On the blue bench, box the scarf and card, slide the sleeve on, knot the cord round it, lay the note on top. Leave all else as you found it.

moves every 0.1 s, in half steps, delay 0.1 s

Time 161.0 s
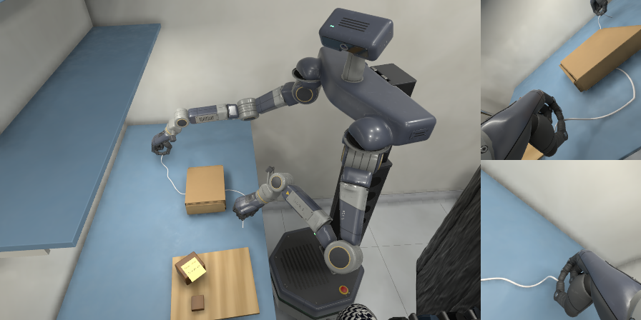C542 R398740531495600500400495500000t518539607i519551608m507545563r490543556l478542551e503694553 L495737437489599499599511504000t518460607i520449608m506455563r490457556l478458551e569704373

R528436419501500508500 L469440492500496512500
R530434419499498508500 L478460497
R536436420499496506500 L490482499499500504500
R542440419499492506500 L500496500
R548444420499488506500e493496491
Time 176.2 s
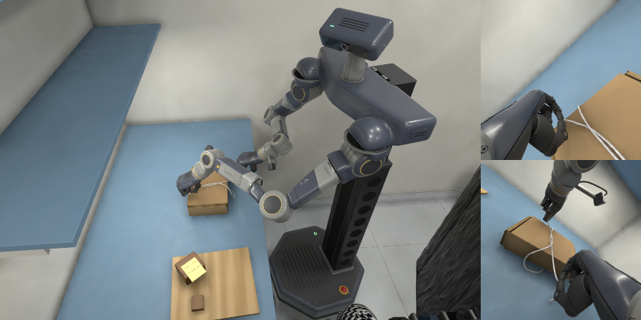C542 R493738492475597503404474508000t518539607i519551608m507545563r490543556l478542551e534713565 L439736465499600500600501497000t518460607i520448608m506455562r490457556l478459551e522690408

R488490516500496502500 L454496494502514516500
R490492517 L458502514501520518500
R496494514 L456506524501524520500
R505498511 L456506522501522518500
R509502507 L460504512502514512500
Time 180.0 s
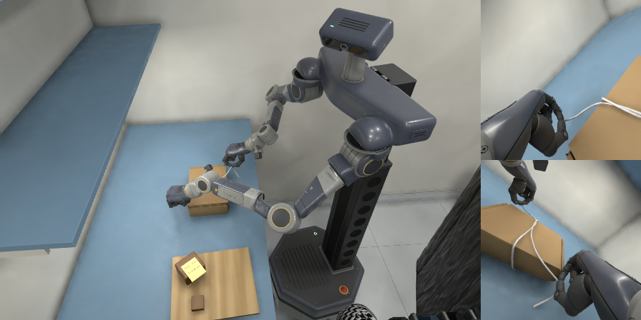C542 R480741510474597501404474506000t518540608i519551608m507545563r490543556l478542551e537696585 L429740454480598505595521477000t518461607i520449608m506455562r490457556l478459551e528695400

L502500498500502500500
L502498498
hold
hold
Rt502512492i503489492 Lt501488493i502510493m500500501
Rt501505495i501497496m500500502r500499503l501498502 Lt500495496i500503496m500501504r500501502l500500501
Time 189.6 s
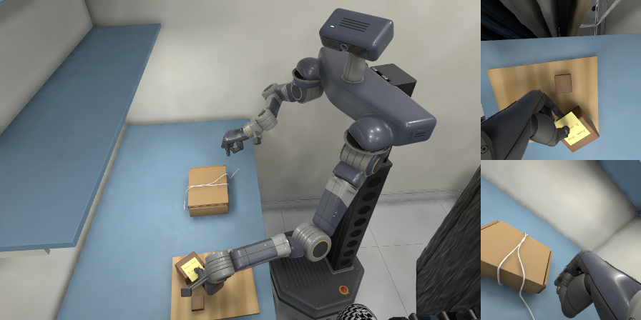C542 R479722511474597501404474506000t521544580i517546624m506544575r490540566l477538560e533694585 L458739379444550566468413538004t515467625i515439626m507456574r490460566l479461560e548706387

Lt500495500i501506500
Lt500495500i500506500
Lt500494500i500506500
Lt500497499i500503499
Lt500493497i501507497m500500498r500500498l500500498
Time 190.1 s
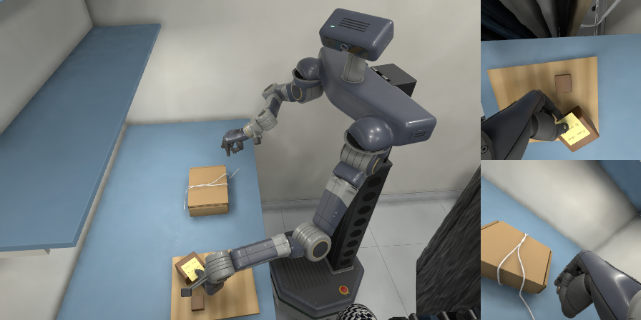C542 R479722510474597501404474506000t521544580i517546624m506544575r490540566l477538560e533694585 L458739378444550566468413538000t515461625i516446626m507456574r490460566l479461560e548705387

Lt501490496i502508496m500500497r500500497l501500497
Li501507497m500500497
Lm500500497r500500497l501499497
L502498498m500500497r500500497
L502488500m500500497l500500498
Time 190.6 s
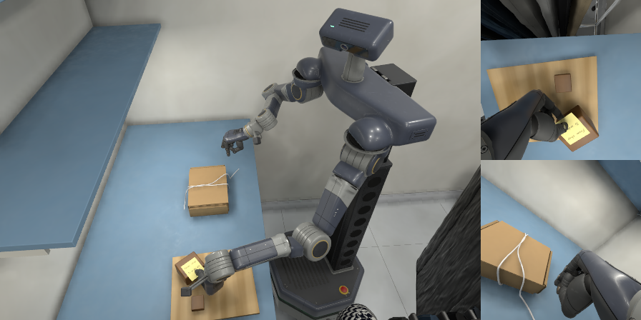C542 R479722511474597501404474506000t521544580i517546624m506544575r490540566l477538560e533694585 L458738379444550566468413538000t515460624i517448625m507456570r490460563l479460556e548705387

L500474502m500500497r500500497l500500498e497490490
L499450504
L498430512500502500500m500500497r500500497l500499498
L498434540500508500500
L500452571500512500500m500500497r500499498l500499498
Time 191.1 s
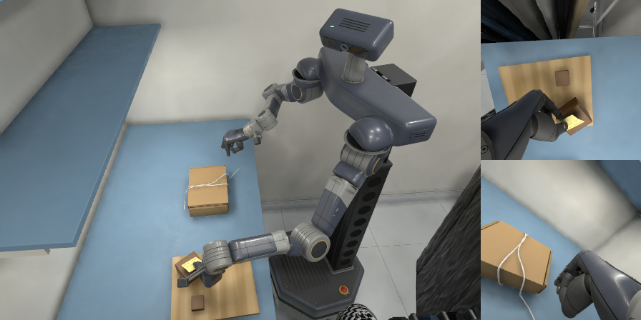C542 R479722510474597501404474506000t521544580i517546624m506544575r490540566l477538560e533694585 L457727381445550567468414539000t515459624i517448625m507456566r490460559l479459553e546703385

L505474592498518500500
R502500498 L508490602498520500500
R498498486499492504500 L507496606500520500500m500499498r499499499l500499499
R490496468499480510500 L507496606500522498500e490508525
R485496451496468514500 L507498606498522498500e487502522
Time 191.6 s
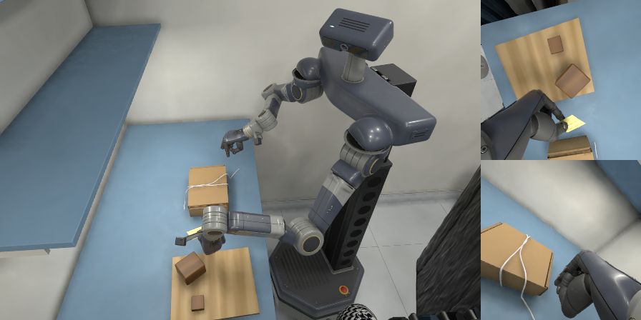C542 R478722508472596499404472502000t521544580i517546624m506544575r490540566l477538560e533694585 L459722408457551574475414545000t515459624i517448625m507455563r490459557l478458552e543705392

R480496439494460517500 L505500606498520500500r500499499
R477496432493458519500 L505502606500520500500
R476496430493456521500 L505502606500520500500
R476494430491456521500 L503502605498520500500
R476496430491456519500e476484497 L503504604498520500500
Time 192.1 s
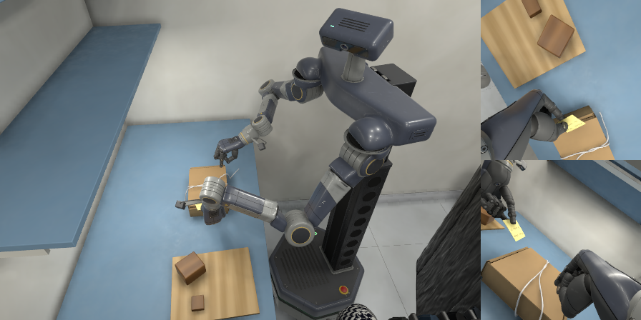C542 R471721490460590481416456468000t521544580i517546624m506544575r490540566l477538560e529690586 L460722438473553580483415550000t515459624i517448625m507455562r490458556l478458551e539707400

R474498430491456519500e471488490 L504508600498520500500
R471506433493460519500e476502482 L503516591500516500500
R473524450496476512500e483522475 L504532557500510500500
R476538466497490506500e492534471 L503548523
R481534477e497532475 L503544505
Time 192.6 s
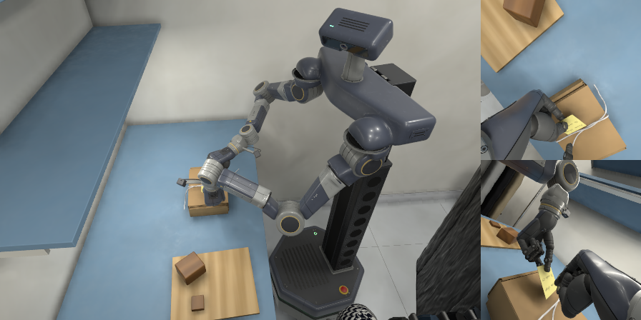C542 R463724473457583464437444447000t521544580i517546624m506544574r490540566l477538560e523689582 L461728460485555582490416554000t515459624i517448625m507455562r490458556l478458551e535706409

R488524484e501524482 L504530499
R495512493e499514490 L503516496
R500504498e501506496
hold
hold
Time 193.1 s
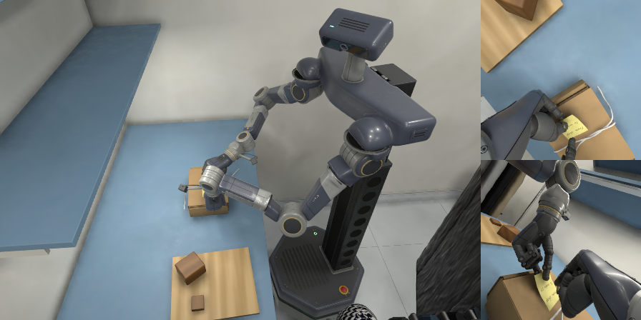C542 R460729470456582463437443447000t521544580i517546624m506544574r490540566l477538560e523695578 L461734460485554583490416553000t515459624i517448625m507455562r490458556l478458551e537708410

L502500498500502500500
hold
R502506500 Lt501496499i500503499
R502522500 Lt499500500i500501500
R504530499 Lt500502500i500498500
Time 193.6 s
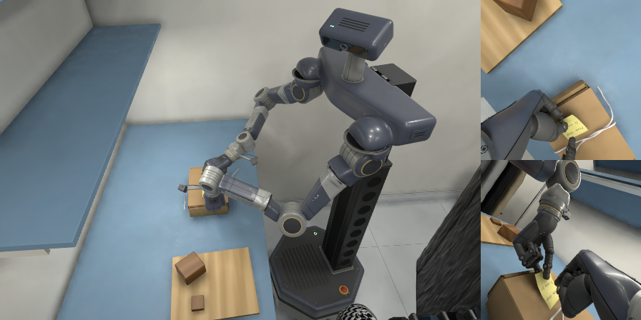C542 R460730470456582463437443447000t521544580i517546624m506544574r490540566l477538560e523695578 L461735460486554583491416554000t515459624i517448625m507455562r490458556l478458551e537708410

R502532498 Lt500503500i500497500
R502528500 Lt500504500i499496500
R502522500 Lt500508500i498491500m500500502r500501502l500501501
R502514500 Lt500507500i498490500m500503504r500503503l501502505
Ri500501500 Li499491500m500501505r500501506l500501503
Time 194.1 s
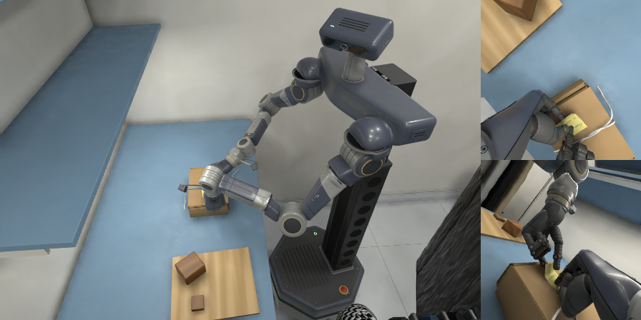C542 R461737470456581462438442447000t521544580i517548625m506544575r490540566l477538560e529702576 L461734460486554583491416554003t515466624i516441625m507455563r490458557l478458552e537708410

Lt500503500i499492500m500502505r500501504l501502505
Li499492501m499500507r500500503l500501504
Ri500499500 L502502498r500500502
Li499492501m500499504r500500502
L503502496i499492501r500500502l501500501
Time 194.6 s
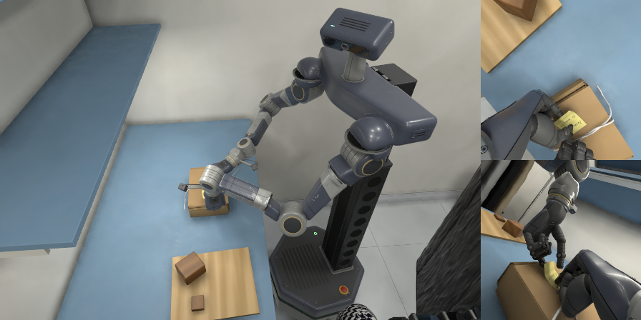C542 R461737470456581462438442448000t521544580i517549625m506544575r490540566l477538560e529702575 L461734461486554583491416554007t515470624i516437624m506457572r490460563l478461558e536708410

L503502490i498492502m500499502r500500502l501500501
L505502482r500500502
Ri500497499 L506502475r500500502
Ri501496499 L507500467
Ri501495498 L508496457
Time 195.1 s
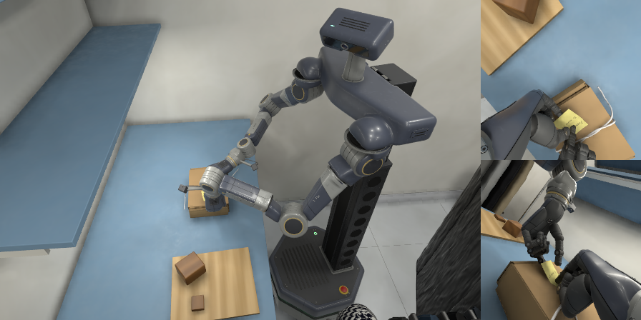C542 R461737470456581462438442447000t521544580i517551626m506544575r490540566l477538560e529702575 L462734458486554583491416553008t515470624i515437625m506456574r490460566l479461559e537708409

Ri501494498 L510492455
R500508502 L510486459e507498477
Ri501492497 L506484469i500502500
R500508502i501494498 L504490484i501506499
Li501506499
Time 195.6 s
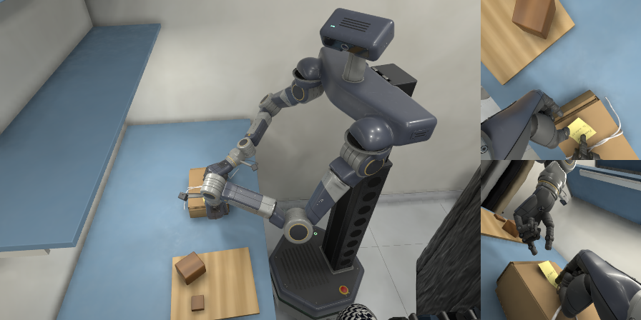C542 R461737470456581462438442447000t521544580i517551625m506544574r490540566l477538560e529702575 L464731448486554583491416553011t515470624i514431626m506456575r490460566l479461559e539708404

Ri501492497
Ri501493498 L500500500
R500504502 L500496498t501506500i500494500
R500488502i501493497 L501484496t501513500i500487500
R499468504i501491497 L501470492t500512500
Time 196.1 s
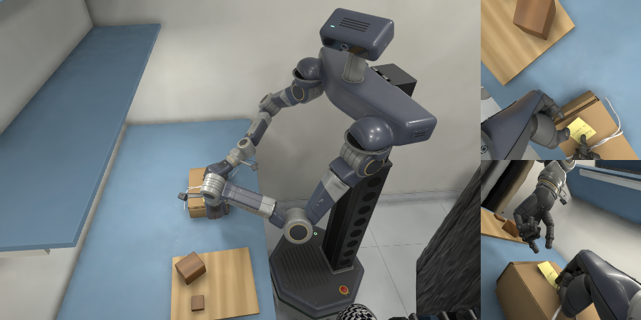C542 R461737470456582463438442447000t521544580i517550625m506544574r490540566l477538560e529702575 L464730447486554583491416554013t515473624i515433625m506456575r490460566l479461559e539708404

R501444508i501494498 L504456486
R503428519i500502501e466432529 L507446481500498500500
R505430539 L508442473
R504438557 L509444465t500501500e487476476
R503442567i499502501 L509442463e488468460
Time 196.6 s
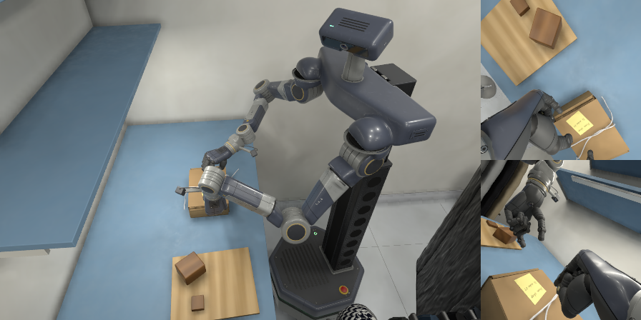C542 R461721477456582463437443447000t521544580i518545624m506544574r490540566l477538560e523688583 L464717442485555582490416554028t515483624i515423625m506456575r490460566l479461559e537705401

R503448567 L509446465e490462454
R503460553i499502501 L506458473e494464459
R501472535 L505472480e496472469
R502486514 L503488490
R502496502 L503496496
